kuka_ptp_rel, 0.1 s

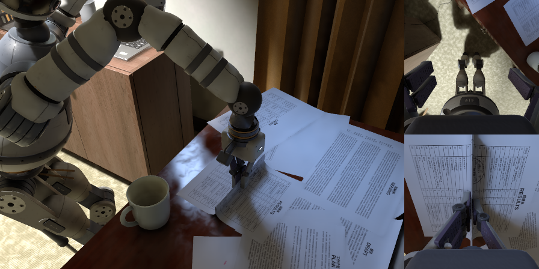R joints 150 -7 -24 86 30 -51 -71, 483 -296 33, 0 0 -100, 65 -76 0, 2. L joints 155 9 87 81 -48 -99 75, 343 -11 283, 0 0 -100, 0 -100 0, 120. Torso joints 385. Camera 297 -875 668, 13 77 -63, 98 -20 -4

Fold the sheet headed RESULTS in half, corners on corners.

R: PTP_REL {A1 1.10, A2 -0.06, A3 -0.30, A4 -0.72, A5 -0.67, A6 -1.73, A7 0.30}
R: GRIP(0.0)
